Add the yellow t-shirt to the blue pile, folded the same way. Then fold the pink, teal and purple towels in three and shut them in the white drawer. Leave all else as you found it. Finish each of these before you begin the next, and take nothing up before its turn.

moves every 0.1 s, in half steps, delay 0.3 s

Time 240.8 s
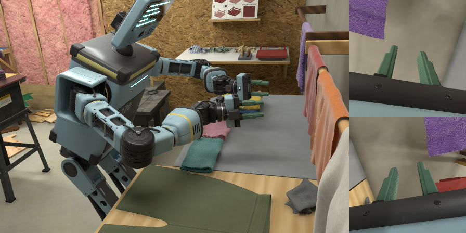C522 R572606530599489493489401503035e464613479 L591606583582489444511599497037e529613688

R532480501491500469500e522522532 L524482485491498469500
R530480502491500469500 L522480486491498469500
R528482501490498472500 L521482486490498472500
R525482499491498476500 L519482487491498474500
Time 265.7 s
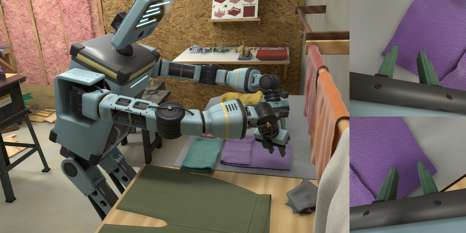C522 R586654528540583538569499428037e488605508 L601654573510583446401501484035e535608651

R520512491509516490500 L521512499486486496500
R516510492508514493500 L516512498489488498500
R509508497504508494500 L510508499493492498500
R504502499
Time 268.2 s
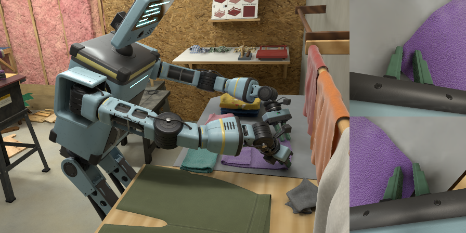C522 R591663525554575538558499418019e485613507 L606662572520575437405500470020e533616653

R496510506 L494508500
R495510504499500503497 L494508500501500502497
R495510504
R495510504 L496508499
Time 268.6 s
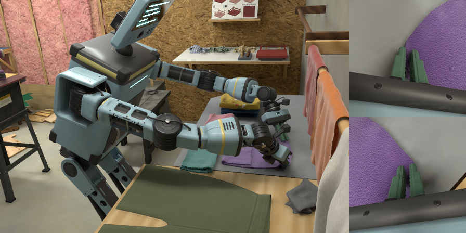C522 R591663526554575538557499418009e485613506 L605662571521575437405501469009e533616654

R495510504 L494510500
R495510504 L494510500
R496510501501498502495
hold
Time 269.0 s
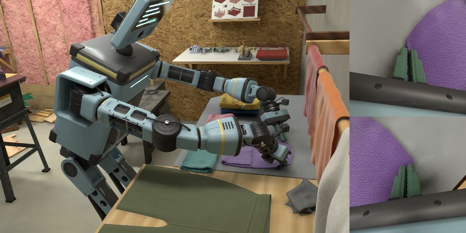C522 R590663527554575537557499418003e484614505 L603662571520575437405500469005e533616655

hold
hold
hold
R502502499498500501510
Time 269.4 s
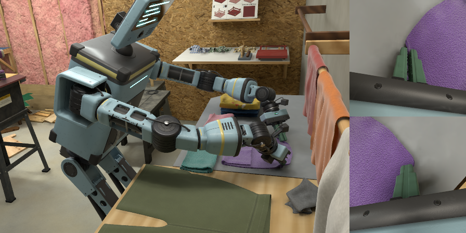C522 R590663527554575538558500419000e484614505 L603662571520575437405500469005e533617655

R502500499499500503521
R501496497
R501490497499500503517
R503488497
R503486497500500500509
R503488497500500500500
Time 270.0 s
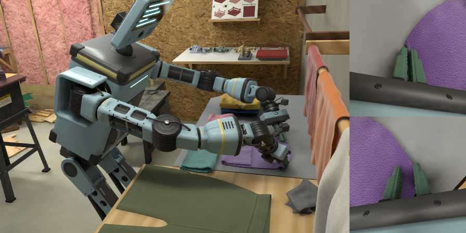C522 R590662527553576538558500419028e484613505 L603662571520575437405500469005e533617655

R503490497
hold
hold
hold
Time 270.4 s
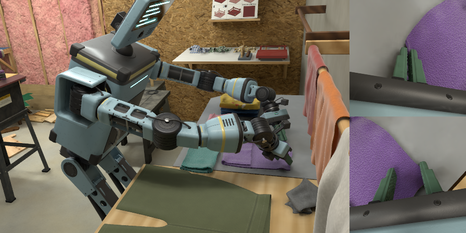C522 R590659526553576538558500419043e485612506 L603662571520575437405500469005e533616655

R489504504496490506497
R479506507493482511500
R485504505494488508500
hold
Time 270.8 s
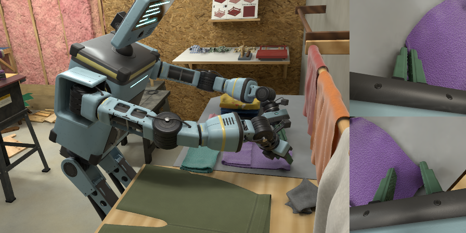C522 R589659526551577538560500420040e485611506 L603662571520575437405500469005e533616655

hold
hold
hold
hold
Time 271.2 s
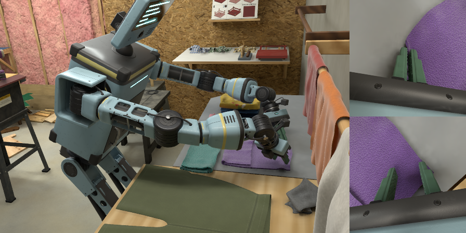C522 R587660527546580539564500423040e486610507 L603662571520575437405500469005e533616655

hold
hold
R502502499
hold
R500502500
R500502500
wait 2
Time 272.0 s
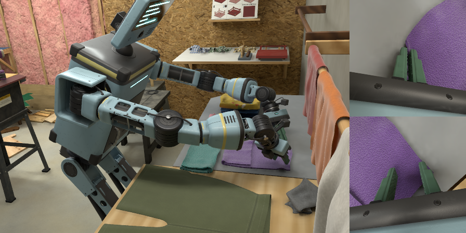C522 R587660527546580539564500424040e486610507 L603662571520575437405500469005e533616655

R502510499
R502518499
R500522500
R500518500
R502514499
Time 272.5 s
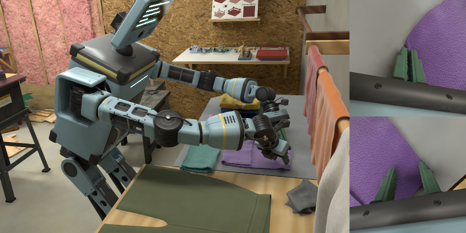C522 R588661527546580539564500424040e486611508 L603662571520575437405500469005e533616655

R500514500
R500512500 L500508500
hold
hold
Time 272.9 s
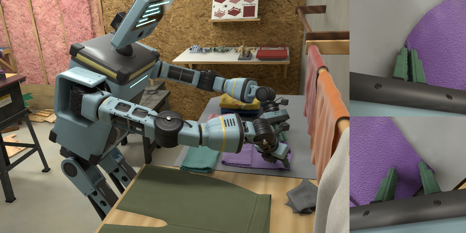C522 R588663527546580539564500424040e486612509 L603662571520575437405500469005e533616655

R500510500498500501492
R498510501
R499510503501500502490
R497510503
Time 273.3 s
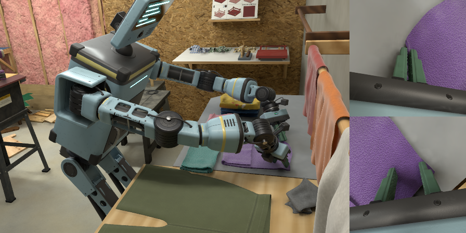C522 R587663527546580539564500424032e486612508 L603662571520575437405500469005e533616655

R497510503499500503496
hold
R496510501500500500494
R497510503
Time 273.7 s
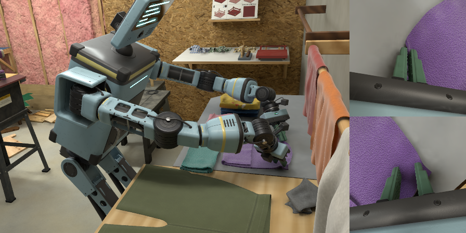C522 R587663528546580539564500424022e485612507 L603662571520575437405500469005e533616655

R497510503499500503494
R495510504
R495512504499500503497
hold
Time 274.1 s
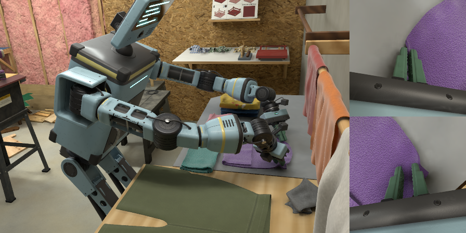C522 R587663528547579539564500423011e485613506 L603662571520575437405500469005e533616655

R496510501501500502495
hold
R496512501
hold
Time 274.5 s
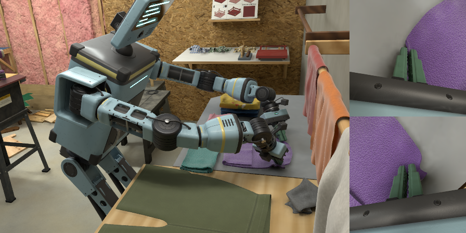C522 R586663529546579539564500423000e484613506 L603662571520575437405500469005e533616655

hold
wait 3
R488494502496490506511
R473486503491480510526
R465476504487476511500
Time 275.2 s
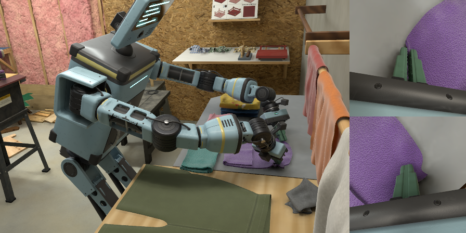C522 R586663529547579539564500423000e484613505 L603662571520575437405500469005e533616655

R463468505488474513521
R468466505489474512500
R472472506491478510500
R484484502494486506500
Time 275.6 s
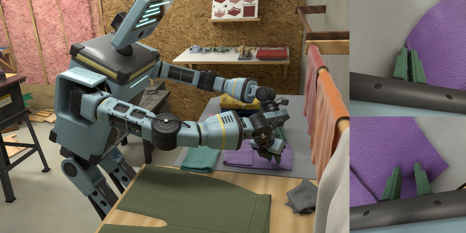C522 R579658530534586539576499435038e484609503 L603662571520575437405500469005e533616655

hold
R500502500
hold
hold
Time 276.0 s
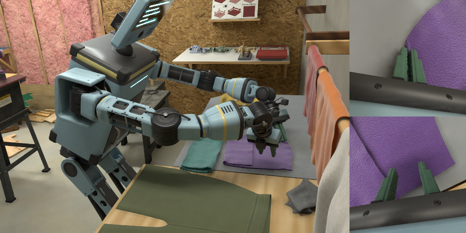C522 R575654531525589538583501444038e485606503 L603662571520575437405500469005e533616655

L496508501 B501500500
L491508503 B504500500
L487508505 B507500500
L483508506 B509500500
L479508507 B511500500
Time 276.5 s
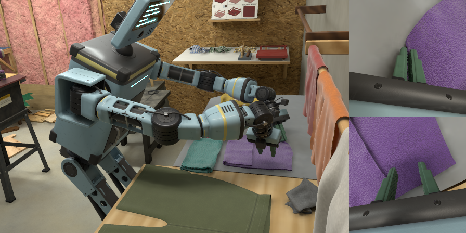C522 R575654531525589538583501444038e485606503 L603662571520575437405500469005e534617656

L476508509 B513500500
L474508511 B514500500
L474508509 B514500500
L472508510 B515500500
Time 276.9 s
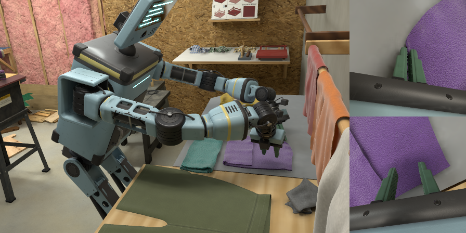C522 R579654529525589539583501444038e490606501 L603662571520575437405500469005e538618660

L472508510 B515500500
L474508509 B514500500
L474508511 B513500500
L478508510 B511500500
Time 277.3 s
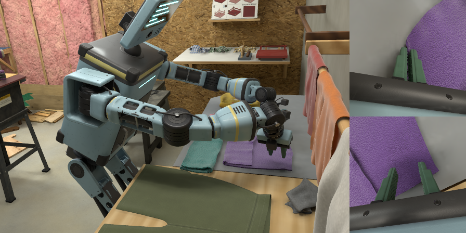C522 R586654527525589539583501444038e496606499 L603662571520575437405500469005e543619665

L481508507 B509500500
L485508505 B506500500
L491508503 B504500500
hold
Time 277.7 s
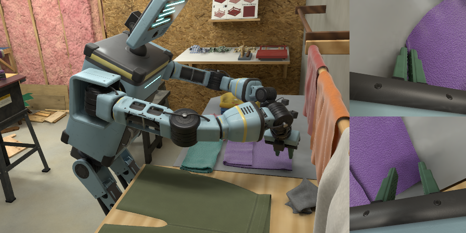C522 R591654525525589539583501444038e501606497 L604662571520575437405500469005e546620667

hold
L500500500500500500500
R498504501494494502500
R497506503489486504500
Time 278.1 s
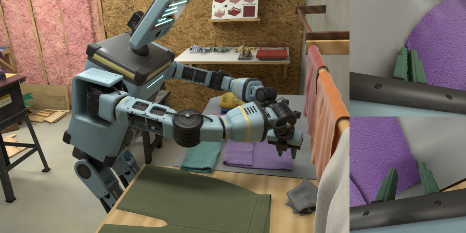C522 R592654525525589539583501444038e501606497 L604662571520575437405500469005e547620668

R495508504486482507500
R495510504484480508500
R495510504482478509500
R495510504482478509500
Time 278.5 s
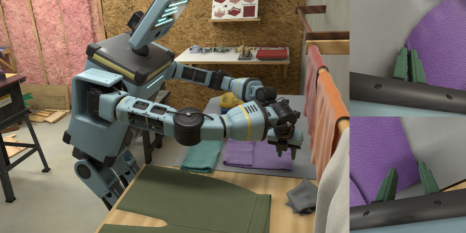C522 R591655525521591535586500450038e504605501 L604662571520575437405500469005e547620668

R495510504483480506500
R496506501485484505500
R498504501
hold
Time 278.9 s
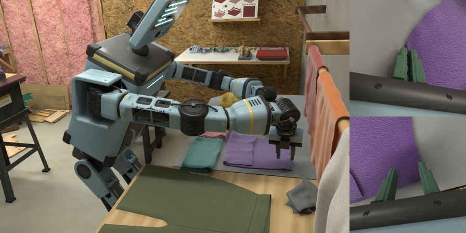C522 R590657526510596526593500464038e508601512 L604662571520575437405500469005e547620668

R499502498500498500500
hold
hold
R508504497504510499500
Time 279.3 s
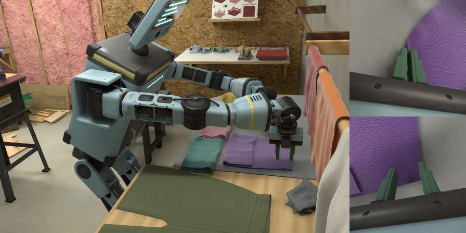C522 R590658526507597522595500469038e509600515 L604662571520575437405500469005e547620668

R513510495508518497500
R515512495511518496500
R513510495511516496500
R509506495506512498500
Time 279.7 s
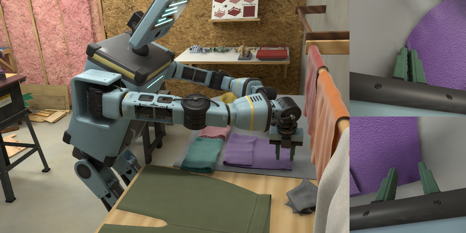C522 R591659526509597523594500466038e509600516 L604662571520575437405500469005e547620668

hold
hold
hold
hold
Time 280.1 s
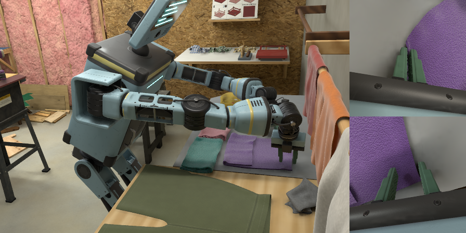C522 R593660525513595528590500456038e509601517 L604662571520575437405500469005e547620668

hold
R500506500
R500514500
R501518502
R500518500
R500514500
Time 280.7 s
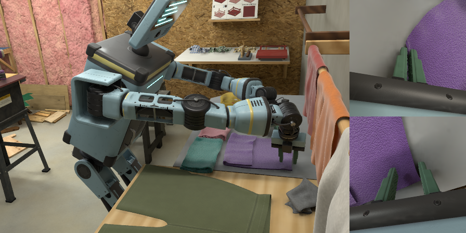C522 R593661525513595527590500456038e509601518 L604662571520575437405500469005e547620668

R500510500
R500510500
R500508500
hold
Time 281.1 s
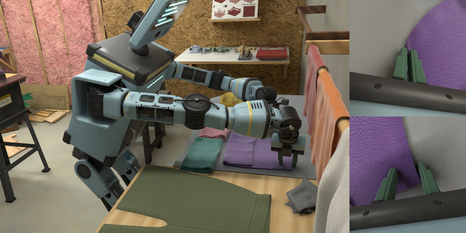C522 R593664525513595528590500456038e510602521 L603662571520575437405500469005e547620668

hold
R500508500500500500495
R498508501
R496506501500500500492
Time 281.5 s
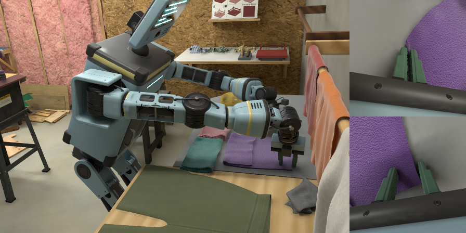C522 R593664525513595528590500456038e510602521 L603662571520575437405500469005e547620668

R494508502
R496508499499500498496
R494508502
R494508502500500500494
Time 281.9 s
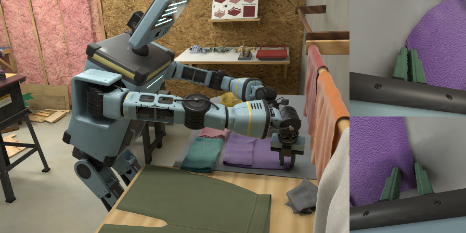C522 R592664525513595528590500456025e509604515 L603662571520575437405500469005e547620668

R494508502
R496508501500500500496
R494508502
R494508502501500502497
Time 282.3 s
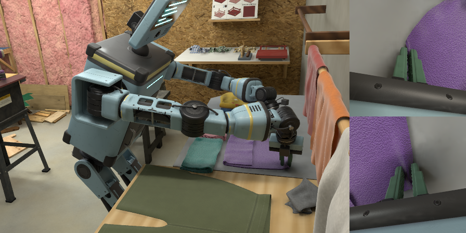C522 R591664526514595528590500456015e507605511 L603662571520575437405500469005e547620668

R494508502
R494510502
R494508502498500501500
R494508502
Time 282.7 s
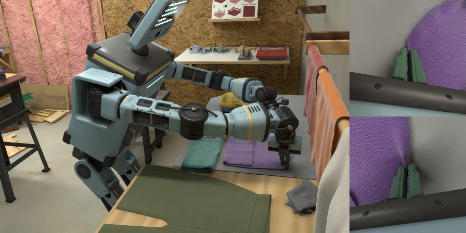C522 R590664526514595528590500456006e506606509 L603662571520575437405500469005e547620668

hold
hold
R498510501
hold
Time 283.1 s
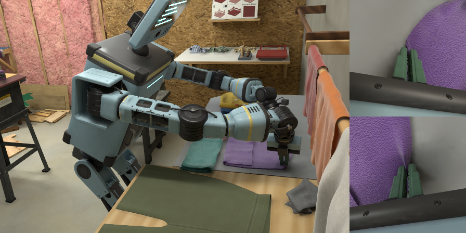C522 R590664526514595527590500456006e506607507 L603662571520575437405500469005e547620668

hold
R496500501500498500500 L498492501502504499500
R492488501499498498500 L494482502503506497500
R488478502497498497500 L492472503504508494500
R486470503497498497500 L490468501506510494500
R487468505497498497500 L486468503507510495500
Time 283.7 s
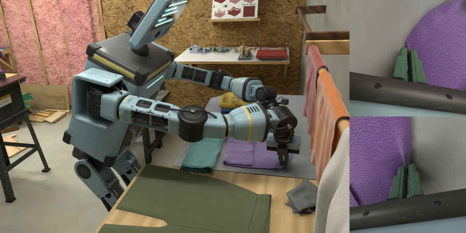C522 R589662526514595527590498457006e505607505 L603660571520576438404502472005e547619669

R485466505499498496500 L484468503507510495500
R481466507499496496500 L483466506508512493500
R477464506496496495500 L477464508510516492500
R473464508496496495500 L474464509510516492500
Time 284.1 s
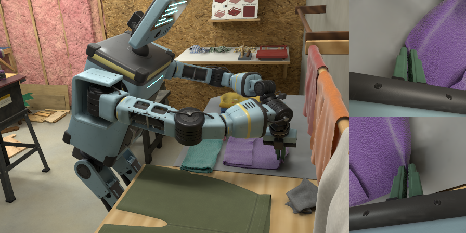C522 R586656527516595525591495458006e502606498 L600654572518578440403507479005e548615670

R470466506496496495500 L469466509510516492500
R467470508496496495500 L467470510510516492500
R464472511495496493500e479488465 L464472513509518490500
R460474512494496494500 L460476514511520490500
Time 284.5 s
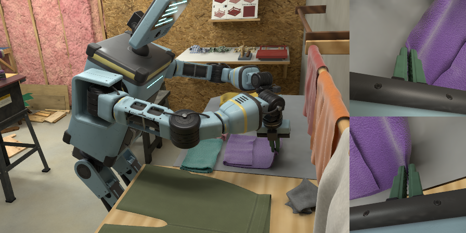C522 R581648529520595523592490461006e498604490 L595646574517581444401514491005e549611672

R456476514494496494500 L457478515513520489500
R452484513495494493500 L454484514514520491500e500480517
R452492513495494493500 L452492515512520492500e499484515
R452500513494496494500 L453500517511520490500e497488516
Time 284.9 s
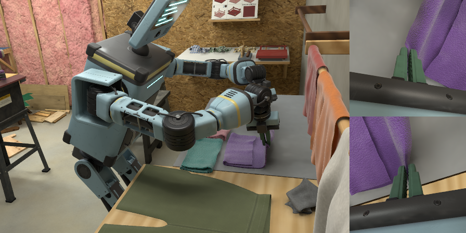C522 R571642532525595519592483465006e493602483 L585640577516585449403523508005e549607676

R452506513494496494500 L453506517513520489500
R453510512496494495500 L455512516513520489500
R455514512496494495500 L457516515513520489500
R459520510494496494500 L459520515513520489500
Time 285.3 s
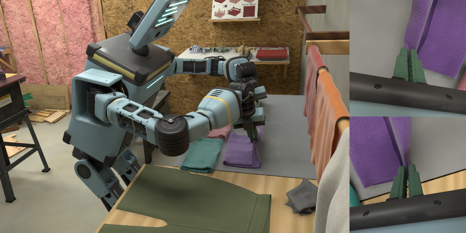C522 R561642535529594516592477469006e488603477 L576640580515587454407528523004e548605680

R461524510494496494500 L462524513512518492500
R467528508495496493500 L469530513512518492500
R470532506496496495500 L472534510512516492500
R474534505494496496500 L476536509510514492500
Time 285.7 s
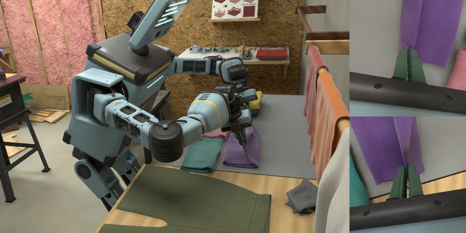C522 R551646538534593513592470474006e484606473 L566645583516590460415533540005e548605682

R480532503494498496500 L480534509510514492500
R484532503496498495500 L484532508510512492500
R487530500497498497500e492508496 L487530507508512493500
R489528500495498498500 L489528506507510495500
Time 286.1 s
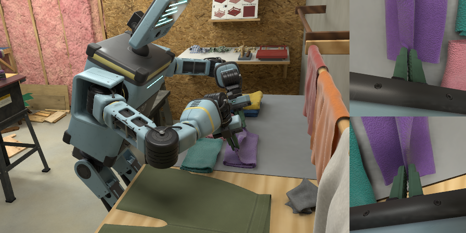C522 R546652539537592512591467476006e480610472 L561651585517592464421535550005e547607682

R491524499495498498500 L492526507507508495500
R496516499 L497516503
R499506496
hold
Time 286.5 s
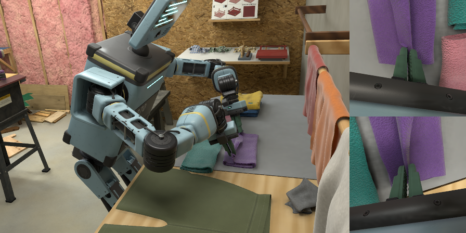C522 R544658540539591510591464479006e479612471 L558657586519592466427536558005e547609682

hold
R501498497501502502500 L501500502501498504503
R501496497501502504508 L501500502502496506508
R501496497500502506500 L501500502505494507500
R501496502501500508508 L499498498505494507517
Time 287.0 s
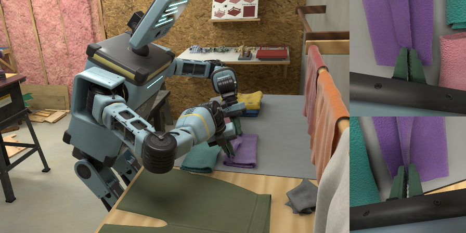C522 R544659540539591510591464479006e479613471 L558658586519592467427536559005e547610681

R499496503503500509500 L497498497503494509500
R499498503503502509500 L496500499504494511506
R489502506505502513500 L489504504505492513500
R480504509506502517503 L479504507505490515500e503494497
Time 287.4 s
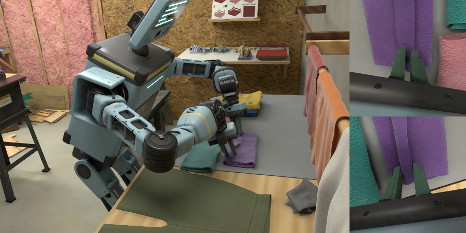C522 R543658540535593511592468478022e480612472 L558658586515594470423530557021e547609680

R468504511507502519500 L468504511507488519500
R462504513507502521500 L460502512505486521503
R458498513509502524500 L456498514506484523500
R460488514509502524504 L460490514509484524500
